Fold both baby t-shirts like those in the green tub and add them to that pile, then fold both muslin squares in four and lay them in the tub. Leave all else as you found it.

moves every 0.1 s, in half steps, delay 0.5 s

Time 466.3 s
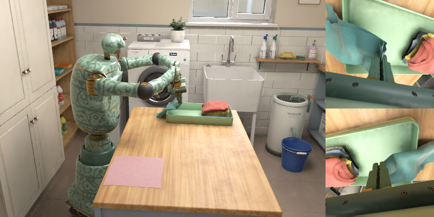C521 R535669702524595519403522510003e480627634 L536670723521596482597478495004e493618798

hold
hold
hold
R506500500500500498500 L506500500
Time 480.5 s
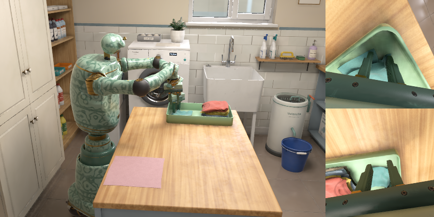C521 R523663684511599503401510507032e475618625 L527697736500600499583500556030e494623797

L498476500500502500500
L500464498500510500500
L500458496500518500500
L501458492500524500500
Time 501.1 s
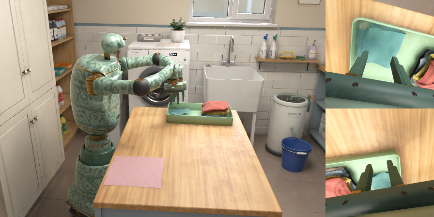C521 R523663684510599503401510507032e475618625 L530671732509600499599491492051e493614796

hold
hold
hold
B500498500
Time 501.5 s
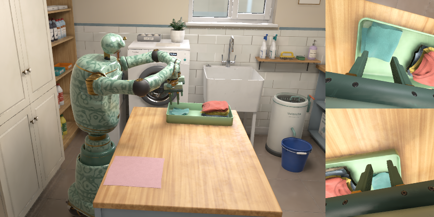C521 R523663684510599503401510507032e475618625 L528666732511599499599489492051e492610797

B499493500
B498489500
B497485501
B496480501
B495475500
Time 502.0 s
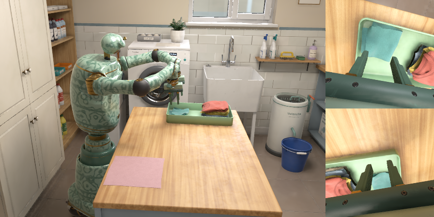C521 R523663684510599503401510507032e475618624 L528666732510599499599490492051e492610797

B495471500
B494467500
B493463500
B493459501
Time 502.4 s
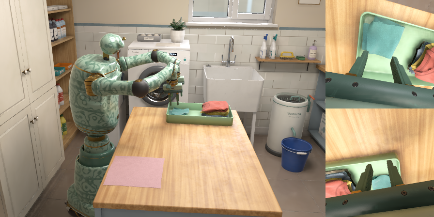C521 R521663678510599503401510507032e473618618 L527666725510599499599490492051e490610791

B492456501
B491453500
B491451500
B491449501
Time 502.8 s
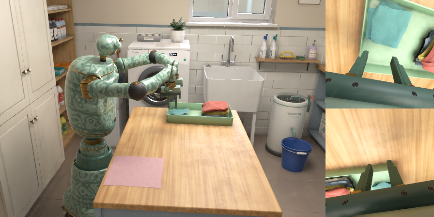C521 R518663666510599503401510507032e470618604 L523666713510599499599490492051e486610776

B490447501
B489443501
B490443500
B490442500
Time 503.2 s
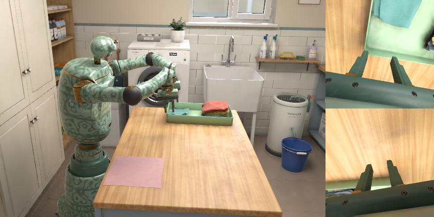C521 R513663646510599503401510507032e464618583 L518666693510599499599490492051e481610756

R500500502 B489441501
B489441501
B489441501
B489441500
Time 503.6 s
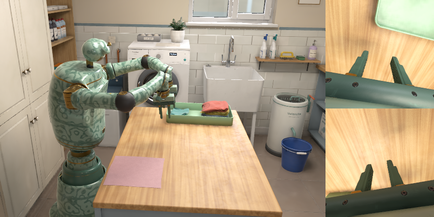C521 R506663622510599503401510507032e458618559 L512666670510599499599490493051e474610732

B489442500
B490443501
B490444501
B490447500
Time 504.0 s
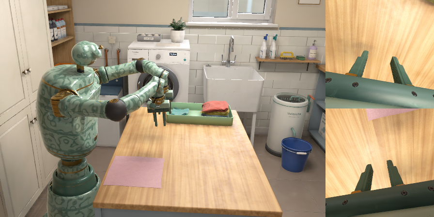C521 R500663597510599503401510506032e452618534 L505666644510599499599490493051e467610706

B491450501
B491452501
B491454500
B492457500
